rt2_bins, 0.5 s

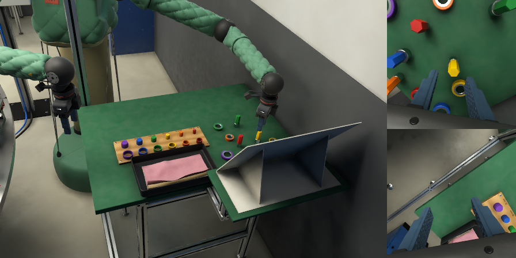R 776 136 1011, 0 0 -100, -99 12 0, 59. L 613 870 882, 0 -1 -100, -85 52 0, 41. Base. Camera 1693 438 1771, -76 10 -64, 7 99 7

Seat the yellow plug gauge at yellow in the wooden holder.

0 128 128 128 128 128 128 117 127 129 118 129 129 105 167 128 128 128
